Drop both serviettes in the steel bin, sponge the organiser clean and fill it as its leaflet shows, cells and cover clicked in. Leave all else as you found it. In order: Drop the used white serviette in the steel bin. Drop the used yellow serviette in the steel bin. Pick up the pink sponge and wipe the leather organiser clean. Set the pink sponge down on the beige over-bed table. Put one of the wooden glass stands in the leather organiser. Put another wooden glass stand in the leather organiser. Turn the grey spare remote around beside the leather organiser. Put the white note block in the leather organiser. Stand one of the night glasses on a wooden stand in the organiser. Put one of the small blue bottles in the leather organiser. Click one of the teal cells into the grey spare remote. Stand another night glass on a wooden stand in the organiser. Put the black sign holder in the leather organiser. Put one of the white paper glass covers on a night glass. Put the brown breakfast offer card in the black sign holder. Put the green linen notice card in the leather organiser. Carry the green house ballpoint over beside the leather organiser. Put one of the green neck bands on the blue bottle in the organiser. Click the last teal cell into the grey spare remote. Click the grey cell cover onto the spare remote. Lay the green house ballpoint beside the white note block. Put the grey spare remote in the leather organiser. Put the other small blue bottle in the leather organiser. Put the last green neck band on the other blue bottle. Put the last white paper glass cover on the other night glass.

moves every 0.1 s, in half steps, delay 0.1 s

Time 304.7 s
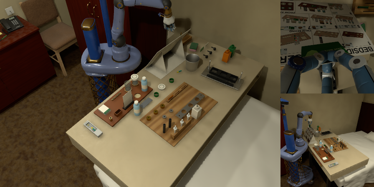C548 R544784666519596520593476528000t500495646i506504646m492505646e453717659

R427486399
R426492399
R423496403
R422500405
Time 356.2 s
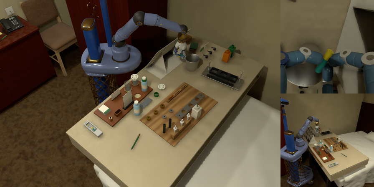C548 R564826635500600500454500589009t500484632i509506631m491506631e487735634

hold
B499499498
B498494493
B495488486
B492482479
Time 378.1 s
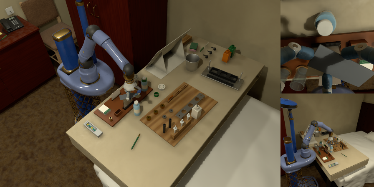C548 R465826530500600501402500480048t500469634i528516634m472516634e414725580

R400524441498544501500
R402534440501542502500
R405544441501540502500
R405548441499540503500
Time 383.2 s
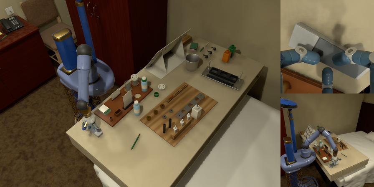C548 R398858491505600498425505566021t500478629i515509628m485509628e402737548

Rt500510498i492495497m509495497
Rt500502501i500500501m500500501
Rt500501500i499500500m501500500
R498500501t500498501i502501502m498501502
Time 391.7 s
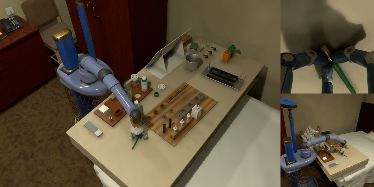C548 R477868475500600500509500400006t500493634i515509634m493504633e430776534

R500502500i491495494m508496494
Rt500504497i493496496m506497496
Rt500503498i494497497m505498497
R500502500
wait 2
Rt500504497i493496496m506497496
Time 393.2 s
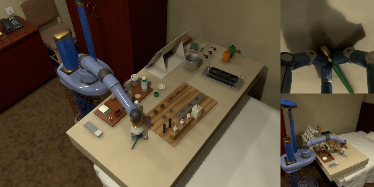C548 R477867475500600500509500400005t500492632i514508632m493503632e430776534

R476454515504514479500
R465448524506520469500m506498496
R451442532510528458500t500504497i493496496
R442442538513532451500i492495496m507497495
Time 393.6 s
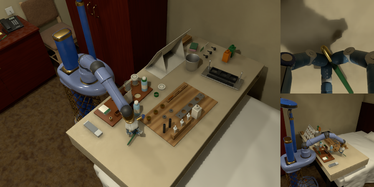C548 R472858479519598502497502400005t500492633i514508632m493503632e420760535

R438444538518532446500t500505496i492495495
R438448538523530447500
R440452537527530447500m508497495
R439452540531528445500
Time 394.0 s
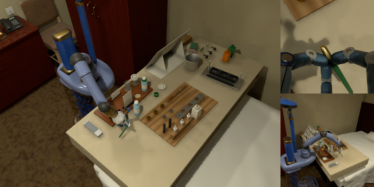C548 R460846488554584504477520405004t500492632i514508632m493502632e392744537

R439456540532526444500
R440458537535524445500
R440460537535518445500e369544505
R440462537537516445500e374556507
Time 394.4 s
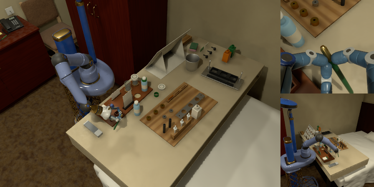C548 R448837497582556507473550418004t500492632i514508632m493502632e363745539

R440466537539514444500
R442470536540510446500
R449478533536506452500
R457486527531504460500
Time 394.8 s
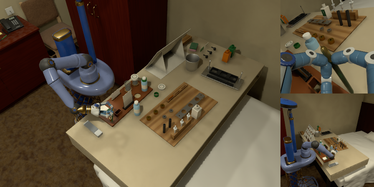C548 R436829505598520508490577437004t500492632i514508632m493502632e340756541

R469494520522502471500
R481500512514500481500
R492502506507498491500t500504497i493496496m506498496
Rt500503498i494497497m505499497
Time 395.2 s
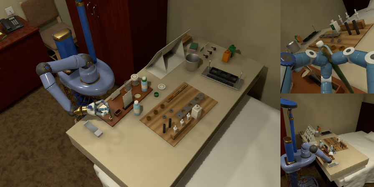C548 R431827509600500508504586449004t500492632i514508632m493502632e331766542

hold
hold
R500500504498500501500
R499502507496500506500
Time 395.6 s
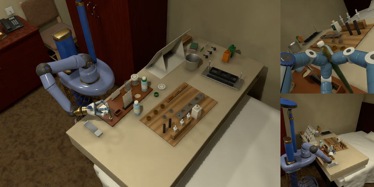C548 R431827509600500509505586450005t500492633i514508632m493502632e330767542

R497504508497500508500
R497506508496500506500
R500508504497500503500
R501508502
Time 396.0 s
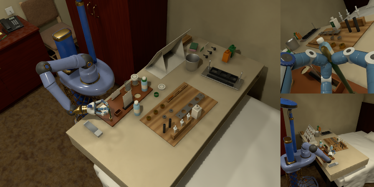C548 R430829511600504508501585447005t500492633i514508632m493502632e331765543

R500504500
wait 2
R500500500
R500502500
R500506500
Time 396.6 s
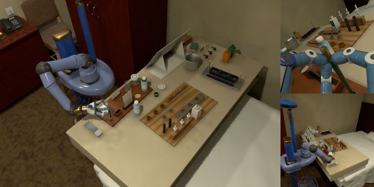C548 R430830511600504509501585447005t500492633i514508632m493502632e331765543

R500508500
R500510500
R500500500t500504497i493496496m506499496
hold
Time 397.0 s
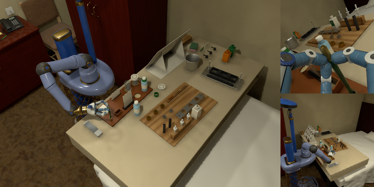C548 R430831511600504509501585447005t500491633i514507633m493502632e330766542

hold
Rm507498495
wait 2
R500496500i494497496m505499496
R497494499
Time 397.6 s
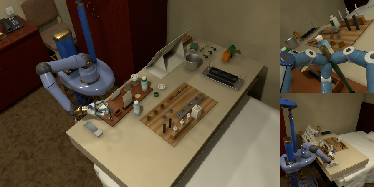C548 R430831511600504509501585447005t500492633i514507633m493502632e331766542

Rt500503497
R495498498i494497497
R494498496
R495500498
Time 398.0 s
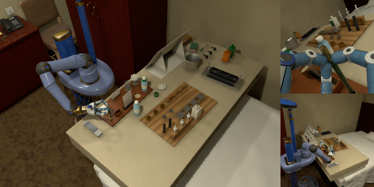C548 R430830511600504509501585447005t500492632i514507632m493502632e330765543

R496500500
hold
hold
hold
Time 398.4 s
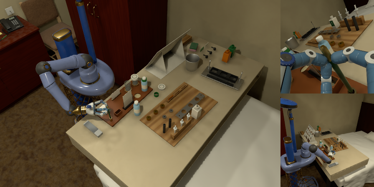C548 R429830510600504509501585447005t500492632i514507632m493502632e330765543

R502502499
R502506499
R500510500
R500512500
R500512500
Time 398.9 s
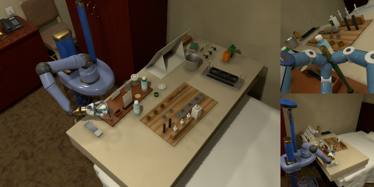C548 R429831510600504509501585447005t500492632i514507632m493502632e330766542

R502512499
R502510499
R501510502
R501510502
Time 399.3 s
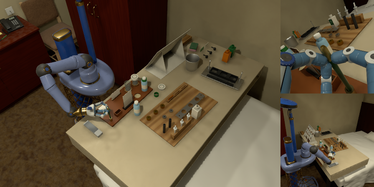C548 R429834510600504509501585447005t500492632i514507632m493502632e330768541

R500512500
R500512500
R500512500
R500510500
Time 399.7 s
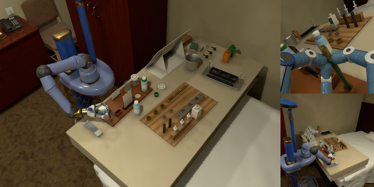C548 R429836510600504509501585447005t500492632i514507632m493502632e330770540

R500510500
R500510500
R500512500
R502512499
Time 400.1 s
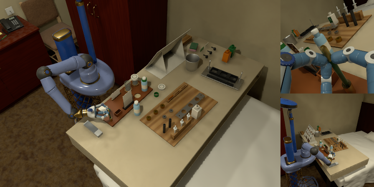C548 R429839510600504509501585447005t500492632i514507632m493502632e330772539

R502510499
R500506500
hold
hold
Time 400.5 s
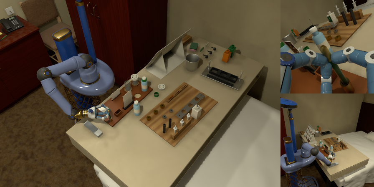C548 R429841510600504509501585447005t500492632i514507632m493502632e330774539

hold
Rt500502498i495498497m504500497
Rt500494500i500501499m496504500
Rt500485500i506505500m487509500
Rt500484502i508506501m485511501
Rt500488502i508505501m487509501
Rt500495500m493504500
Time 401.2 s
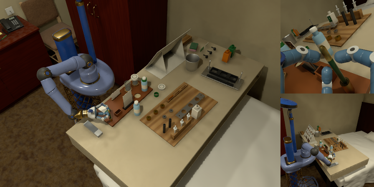C548 R429841510600504509501585447029t500477633i520512632m481511632e330774539

Ri502501500m498501500
hold
hold
hold
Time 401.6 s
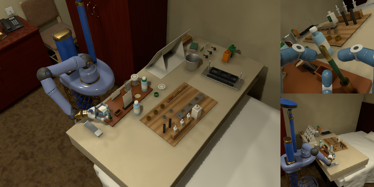C548 R429841510600504509501585447036t500474633i523513633m477513632e330774539

hold
hold
hold
R494500501
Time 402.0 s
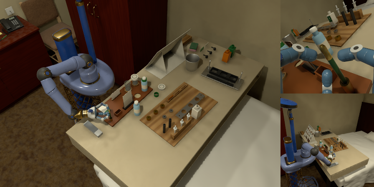C548 R429841510600504509501585447036t500474633i523513633m478513633e330774539

R485496500
R475488498
R468478497
R468462497
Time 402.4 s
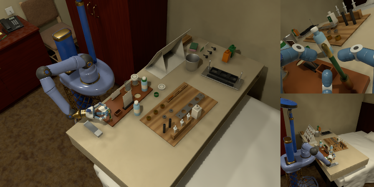C548 R425839510600505508501585447036t500474633i523513633m478513633e329772540

R471452498
R480458500
R489470500
R495484498
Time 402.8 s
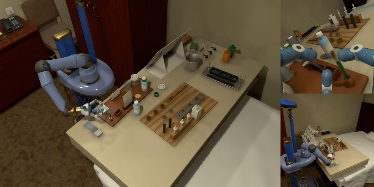C548 R420830510600505508500585447036t500474633i523513633m478513633e328764545

R497494499
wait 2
Rt500498502i502501502m498501502
Rt500486510i512507510m488507510
Rt500469515i530517516m470517516
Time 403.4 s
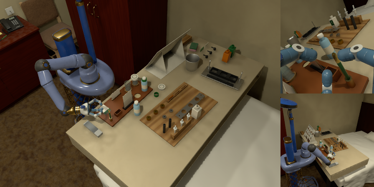C548 R419829509600504508501585447037t500474633i523513633m477513633e329763546

Rt500453511i539523512m460523512
Ri535520504m464521504
Rt500476499i522512498m478513498
Rt500489498
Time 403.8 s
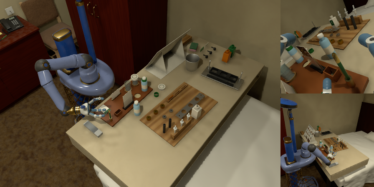C548 R419829509600504509501585447125t500429649i561535649m439535649e329763546

R500500500i504502499
Rt500496499
hold
R500500500498500501500t500499500
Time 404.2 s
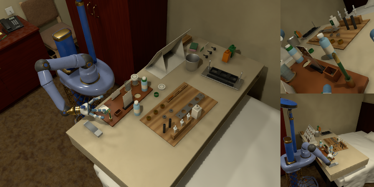C548 R419829509600504509501585447142t500418647i571541647m430541647e328763546

R497500499493500503500t500501500
R495500498485500505500t500504500i497499500m502499500
R490500498471500508500t500510500i492496500m507496500
R486502497456500510500t500512500i490494500m510494500
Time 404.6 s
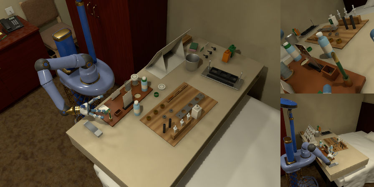C548 R419829509599507508499582442142t500418646i571541647m430540647e328762547

R481502497445500515500t500511500i491495500m510494500e487480530
R479502496437498516500t500508500i491495500m509495500
R477504497434494520500t500506500i491495500m510495500
R479506496434492520500t500505500i491495500m510495500
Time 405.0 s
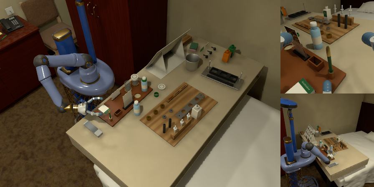C548 R415830508598519504493553416119t500432647i559534647m442533647e326757553

R479504496436490519500t500505500i491495500m510494500
R479504496437490521500t500507500i491495500m510494500
R479506496436488524500t500508500i491494500m510494500
R479508496439484525500t500508500i491494500m510494500
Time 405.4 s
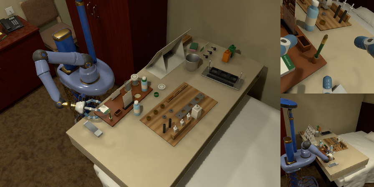C548 R410832507594535498495506400097t500439647i548528647m454527647e325752560

R478508494439482525500t500508500i491495500m504497500
R479508496439480525500t500508500i496498500m504497500
R479508496441478526500t500508500i496498500
R479510496442478527500t500501500m501499500
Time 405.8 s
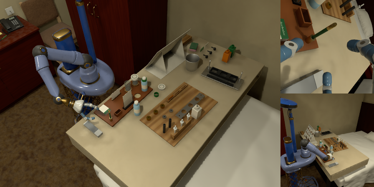C548 R405834506587548490511461409077t500450647i538522647m461522647e324749566

R479510496443476529500t500503500i492496499m507497499
R479510496446474530500i499499500m501500500
R479512496446472532500t500505500
R481512495448472531500t500502500i501500500m500500499
